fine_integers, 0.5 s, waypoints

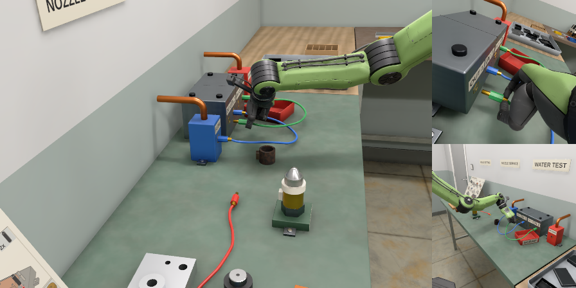R 433 -626 899, 22 -17 -96, -63 -77 0, 0, tips 17 35 106, 19 55 108, 6 45 63, -10 43 55. Base. Camera 896 403 1417, -29 -84 -45, -93 35 -5
43311,-62623,89945,28483,-10168,4052,0,1691,3548,10622,1866,5505,10804,639,4481,6274,-982,4336,5519,0,0,0

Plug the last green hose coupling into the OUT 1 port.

43260,-62801,90024,28451,-10153,4047,0,1815,4200,10362,1981,4909,10435,637,4486,6340,-984,4339,5512,8,0,-1
